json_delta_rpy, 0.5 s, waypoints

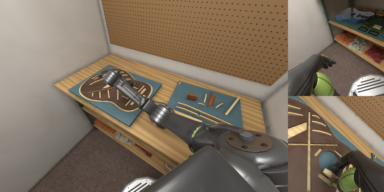R 614 -181 928, 2 1 -100, 58 -81 0, 8, tips 15 34 125, 23 58 126, 6 56 126, -10 42 58, -22 41 52. L 146 221 773, -8 -38 -92, -98 -13 14, 96, tips 15 12 123, 21 -106 124, 4 -106 125, -13 -107 122, -28 -104 102. Base. Head -29 46. Camera 91 -38 1434, 61 -34 -72, -48 -88 0

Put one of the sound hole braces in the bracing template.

{"right": {"position": {"x": -0.8, "y": 0.2, "z": -9.7}, "rotation": {"roll": 0.2, "pitch": -0.2, "yaw": 0.0}, "grip": 0.00, "thumb": {"thumb_x": 0.2, "thumb_y": 8.9, "thumb_z": -2.3}, "index": {"index_x": -0.4, "index_y": -3.3, "index_z": -2.1}, "middle": {"middle_x": -0.4, "middle_y": -5.2, "middle_z": -3.0}, "ring": {"ring_x": -0.2, "ring_y": 0.2, "ring_z": -0.1}, "little": {"little_x": 0.7, "little_y": -0.8, "little_z": 0.6}}, "left": {"position": {"x": -0.1, "y": -0.3, "z": 0.1}, "thumb": {"thumb_x": 0.0, "thumb_y": -0.1, "thumb_z": 0.0}}, "base": {"forward": 0.2, "left": 0.1, "turn_left": 0.0}, "head": {"pan": 0.1, "tilt": 0.0}}
